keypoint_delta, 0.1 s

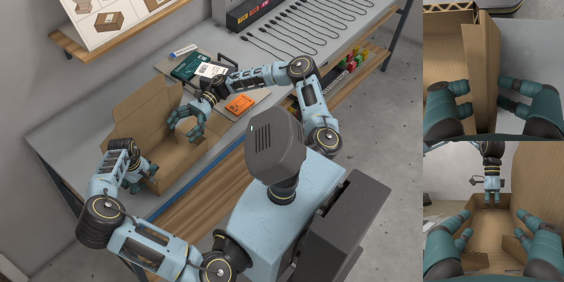R -141 1029 879, -63 18 -75, -77 -1 64, 76, tips 19 -46 131, 19 46 131, -19 46 131, -19 -46 132. L -264 1113 725, 11 99 13, -63 17 -75, 5, tips 19 11 107, 19 -10 106, -19 -10 106, -19 11 107. Base. Camera 1122, -3 78 63, 100 3 0

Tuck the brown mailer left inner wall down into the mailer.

R501510501496496503503498497t500501500i500500500m500501501r500500500 L490505489526494529519490520t500495496i500507496m500507496r500491493 B500500500
